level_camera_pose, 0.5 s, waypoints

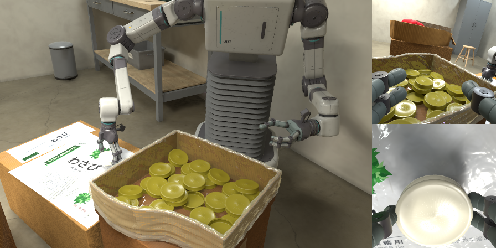R -325 732 1087, -10 99 1, 77 9 -63, 72, tips 0 -46 145, 12 43 146, -12 44 146. L 287 494 879, -96 0 -28, -27 -15 95, 61, tips 0 40 146, 12 -38 147, -12 -38 147. Camera 1122, 1 46 89, 100 -1 0
R419683522490599501577509437072t500500500i500500500m500500500 L572623470404500472473485595061t500500500i500500500m500500500

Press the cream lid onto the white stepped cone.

R419685522500600493578495437057t500545486i500464492m500461491
